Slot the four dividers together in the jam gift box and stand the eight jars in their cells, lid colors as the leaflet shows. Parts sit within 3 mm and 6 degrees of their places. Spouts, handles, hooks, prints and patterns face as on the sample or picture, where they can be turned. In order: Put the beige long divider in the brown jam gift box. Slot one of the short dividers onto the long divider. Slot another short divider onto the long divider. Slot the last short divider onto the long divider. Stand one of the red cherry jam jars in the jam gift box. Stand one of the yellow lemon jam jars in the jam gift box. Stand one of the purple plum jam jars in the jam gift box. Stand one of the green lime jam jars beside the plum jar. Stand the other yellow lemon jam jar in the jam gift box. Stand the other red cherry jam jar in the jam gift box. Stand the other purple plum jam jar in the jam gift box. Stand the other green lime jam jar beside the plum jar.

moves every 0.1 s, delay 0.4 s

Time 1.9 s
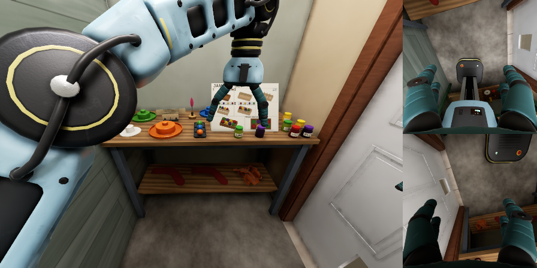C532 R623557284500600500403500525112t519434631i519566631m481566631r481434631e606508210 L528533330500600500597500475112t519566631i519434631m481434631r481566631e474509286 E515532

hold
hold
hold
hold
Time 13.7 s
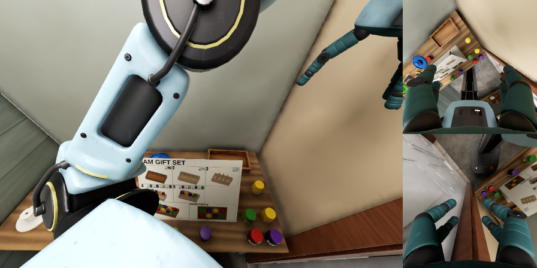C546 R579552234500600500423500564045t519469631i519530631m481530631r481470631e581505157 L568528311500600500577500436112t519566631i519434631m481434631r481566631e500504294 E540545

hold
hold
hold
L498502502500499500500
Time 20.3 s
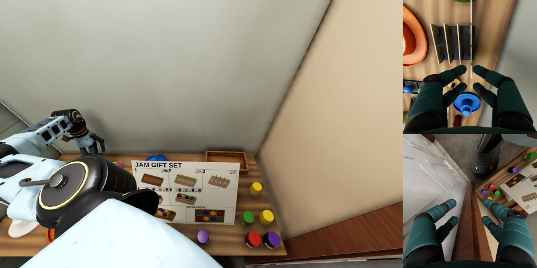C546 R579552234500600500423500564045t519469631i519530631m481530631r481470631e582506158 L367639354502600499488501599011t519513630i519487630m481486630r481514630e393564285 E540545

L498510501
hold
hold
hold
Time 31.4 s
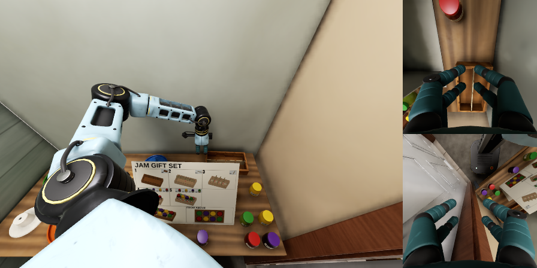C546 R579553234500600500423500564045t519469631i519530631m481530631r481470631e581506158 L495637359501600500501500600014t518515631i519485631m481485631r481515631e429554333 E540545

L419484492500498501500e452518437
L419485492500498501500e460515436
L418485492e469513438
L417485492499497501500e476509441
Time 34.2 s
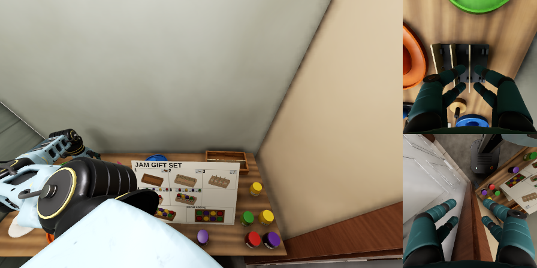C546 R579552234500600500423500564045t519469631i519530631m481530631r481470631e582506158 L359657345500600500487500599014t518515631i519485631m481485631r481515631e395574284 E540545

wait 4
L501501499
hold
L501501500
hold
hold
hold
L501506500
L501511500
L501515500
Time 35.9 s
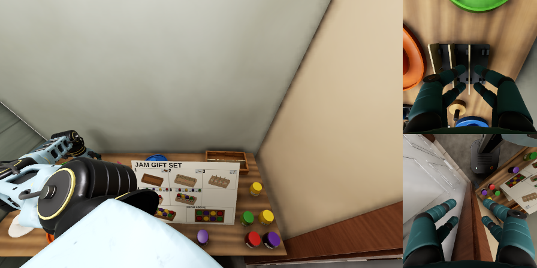C546 R579552234500600500423500564045t519469631i519530631m481530631r481470631e582505158 L359659345500600500487500599014t518515631i519485631m481485631r481515631e396576285 E540545

Lt500495500i500504500m500504500r500495500
Lt500495500i500504500m500504500
Lt501500500i500499500m500504500r500496500
Lt500496498i500507497m500506497r500494497
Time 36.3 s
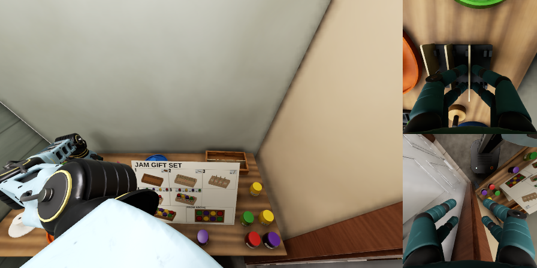C546 R579552234500600500423500564045t519469631i519530631m481530631r481470631e582506158 L359664345500600500487500599004t518509631i519489631m481489631r481510631e397578287 E540545

Lt500491495i500514493m500513493r500487493
Lt500487493i500520490m500518490r500482489
Lt500488494i500518491
L501494500r500483491
L501482500
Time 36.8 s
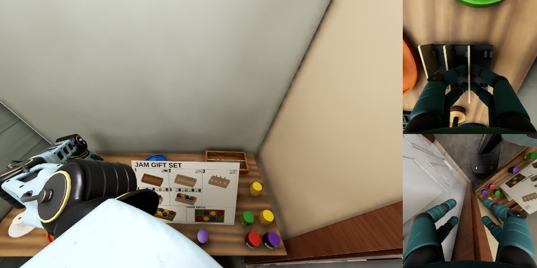C546 R579552234500600500423500564045t519469631i519530631m481530631r481470631e581505158 L359664345500600500487500599000t519507631i519491631m481491631r481507631e397578287 E540545

L501466499e491485485
L501452499e489479482
L505443500500499499500e490476479
L512438502500497499500e491475480
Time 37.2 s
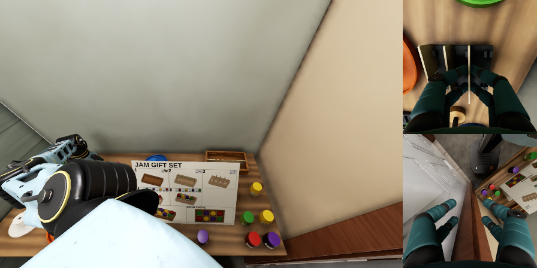C546 R579552234500600500423500564045t519469631i519530631m481530631r481470631e582505158 L359663345500600500487500599000t519505630i519492630m481492630r481506630e396577286 E540545

L525439503499494499500e493477479
L538440505499490500500e494479481
L550444506499487500500e496483483
L558447506500485500500
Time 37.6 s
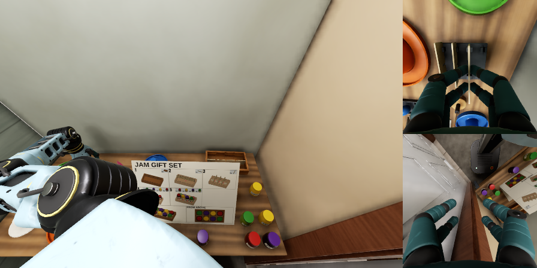C546 R579552234500600500423500564045t519469631i519530631m481530631r481470631e582505158 L360648345500600500486500599000t519505630i519492630m481492630r481506630e393570279 E540545

L564453507500484499500
L569460507499484499500
L574469507499483499500e500498508
L578479506499483499500
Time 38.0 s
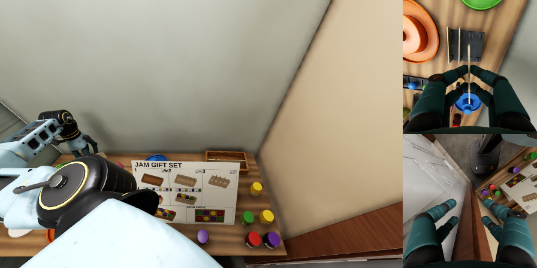C546 R579552234500600500423500564045t519469631i519530631m481530631r481470631e582505158 L372628347499600500475500597000t519505630i519492630m481492630r481506630e391563273 E540545

L580489506500483499500
L581498505500483498500
L582505505500483498500e504501530
L582511504499483498500e506501536
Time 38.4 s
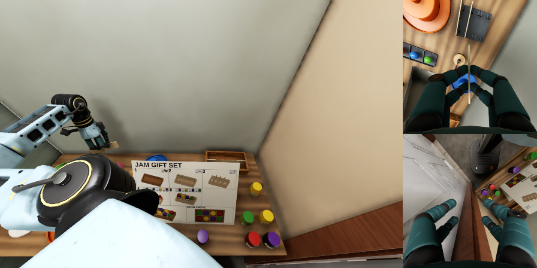C546 R579552234500600500423500564045t519469631i519530631m481530631r481470631e581505158 L394615350499600500458500591000t519505630i519492630m481492630r481506630e391561274 E540545

L582514505499484499500e509500543
L581515504500484499500e513496548
L581516504500484499500e518494553
L581516504500484499500e523492556
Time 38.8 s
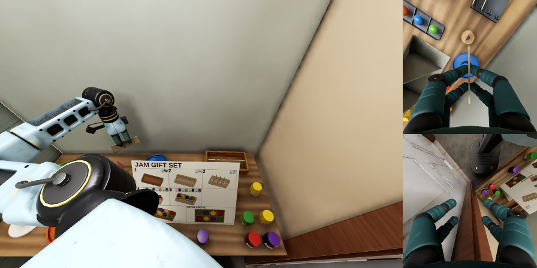C546 R579552234500600500423500564045t519469631i519530631m481530631r481470631e581505158 L420614352499600500441499581000t519505630i519492630m481492630r481506630e392561283 E540545

L581516504500484499500
L581515505500484499500
L581515504500484499500
L581515504500484498500
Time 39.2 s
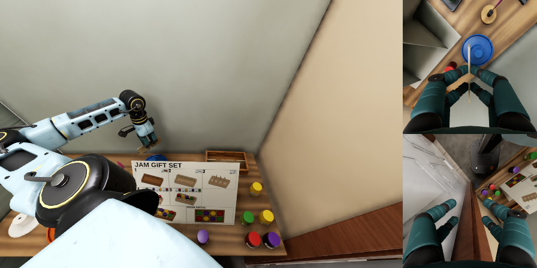C546 R579552234500600500423500564045t519469631i519530631m481530631r481470631e581505158 L447619354499600500428500569000t519505630i519492630m481492630r481506630e397559300 E540545

L581516504501484499500
L582516504501484499500
L582516504501484499500
L582515504501484498500
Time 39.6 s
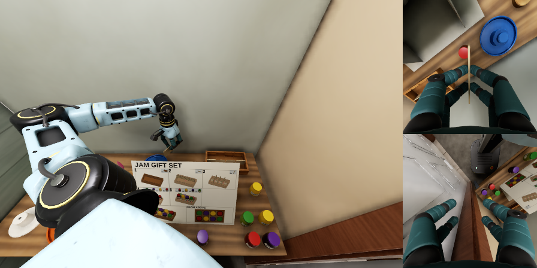C546 R579552234500600500423500564045t519469631i519530631m481530631r481470631e581506158 L473624356499600499417500555000t519505630i519492630m481492630r481506630e411555320 E540545

L581515504500484498500e577500526
L581515504500484498500e578501519
L581515504501484499500
L581516504501484499500
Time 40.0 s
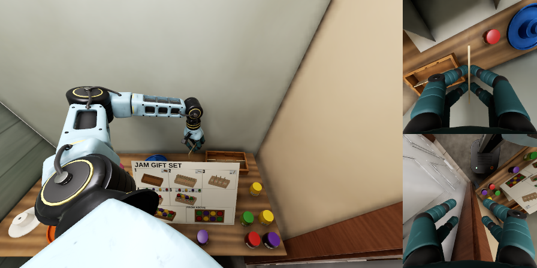C546 R579552234500600500423500564045t519469631i519530631m481530631r481470631e581505158 L499629357499600499408499540000t519505630i519492630m481492630r481506630e433553335 E540545

L576517503501485499500
L568521503501486499500
L555525502501489499500
L540530501501492499500
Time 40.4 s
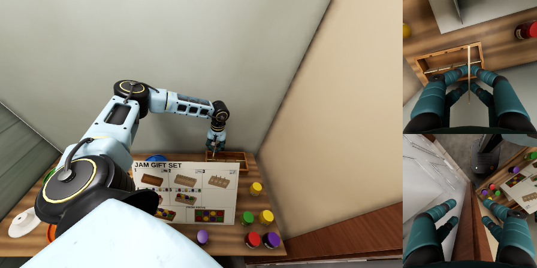C546 R579552234500600500423500564045t519469631i519530631m481530631r481470631e581505158 L521633359499600499403500525000t519505630i519492630m481492630r481506630e452553339 E540545

L525530501501495498500
L513527501
L505520501
L501513500
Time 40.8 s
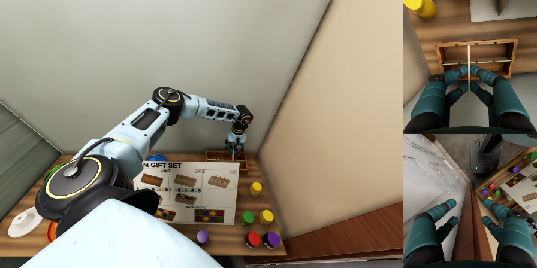C546 R579552234500600500423500564045t519469631i519530631m481530631r481470631e581505158 L546641360499600498400499508000t519505630i519492630m481492630r481506630e480561336 E540545

L500507500
L500503500501500500500
hold
Lt500490495
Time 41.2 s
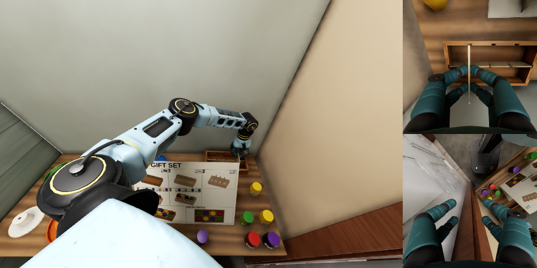C546 R579552234500600500423500564045t519469631i519530631m481530631r481470631e581505158 L551649361500600499400500505000t519505630i519492630m481492630r481506630e485566333 E540545

hold
hold
hold
hold
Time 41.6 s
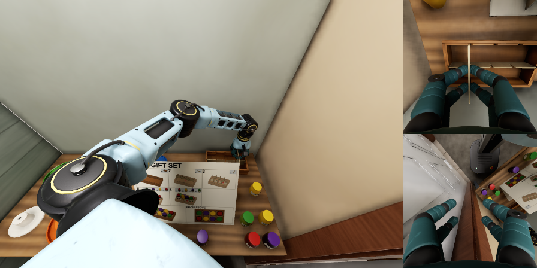C546 R579552234500600500423500564045t519469631i519530631m481530631r481470631e581505158 L551650361500600500400500505000t519506630i519492630m481492630r481506630e486566333 E540545

hold
L499501499
L498501499
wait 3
L498504500
L497508501
L497511501
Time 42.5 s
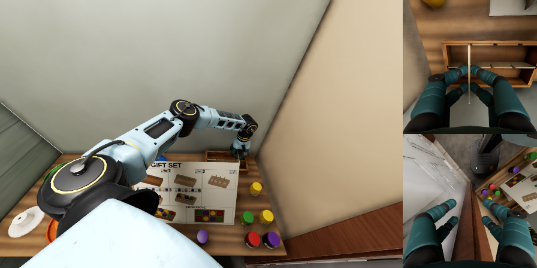C546 R579552234500600500423500564045t519469631i519530631m481530631r481470631e581505158 L551650361500600500400500505000t519506630i519492630m481492630r481506630e485566333 E540545

L497513500
L498513500
L499515500
L499517500500500500500
L499520499
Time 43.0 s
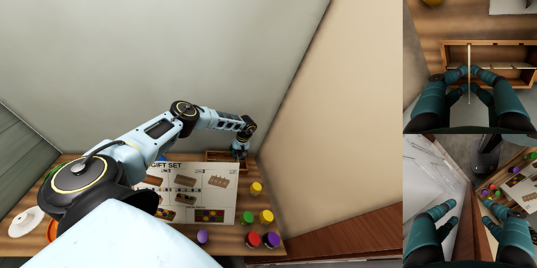C546 R579552234500600500423500564045t519469631i519530631m481530631r481470631e581505158 L550652361500600500400500505000t519506630i519492630m481492630r481506630e486568333 E540545

L499522499
L499523499
L498522500
L498519500
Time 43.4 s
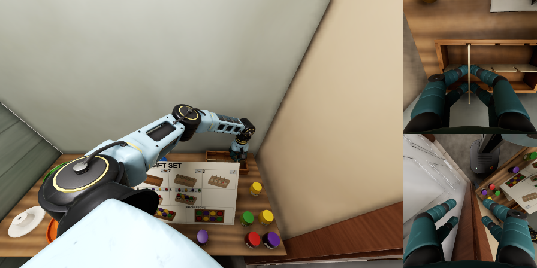C546 R579552234500600500423500564045t519469631i519530631m481530631r481470631e581505158 L550657361500600499400500505000t519506630i519492630m481492630r481506630e487571331 E540545

L498516500
L498513499i501518490r501484491
L498511499
L498511499
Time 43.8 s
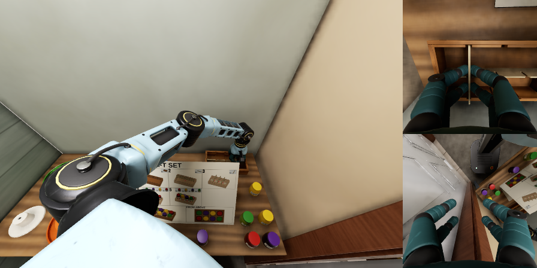C546 R579552234500600500423500564045t519469631i519530631m481530631r481470631e581505158 L550664361500600499400500505000t519505630i519492630m481492630r481506630e490575329 E540545

L498511499
L498511499t500489495i500517492r500483491
L498508499
L498505499
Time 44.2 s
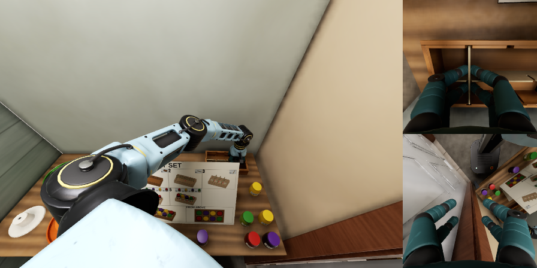C546 R579552234500600500423500564045t519469631i519530631m481530631r481470631e581505158 L550666362500600500400500505000t519505630i519492630m481492630r481506630e492577328 E540545

L498502499
L498501499
L498501499
hold
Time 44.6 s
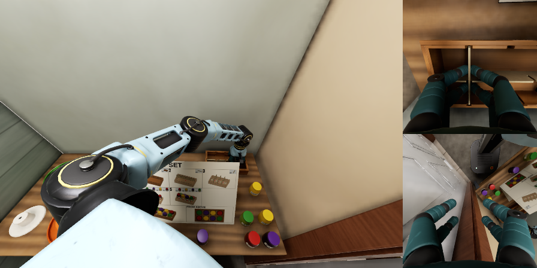C546 R579552234500600500423500564045t519469631i519530631m481530631r481470631e581506159 L550666362501600500400501505000t519505630i519492630m481492630r481506630e492577328 E540545

hold
hold
L498500500t500494497i500509496m500509496r500491496
L498499500t500500499i500500499m500500499r500500499
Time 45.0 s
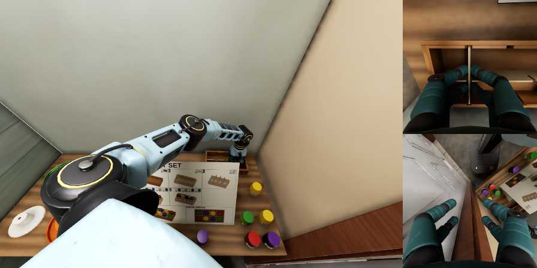C546 R579552234500600500423500564045t519469631i519530631m481530631r481470631e581505158 L550666361500600499400500505000t518505630i519492630m481492630r481506630e491576328 E540545

L498494500t500502500i500498500m500498500r500502500
L499487499t500504500i500496500m500496500r500504500
L499477499t500507500i500494500m500494500r500506500
L498467499t500507501i500494501m500494501r500506501
L492457499500501500500i500497501m500497501r500505501
L483450498499503500500
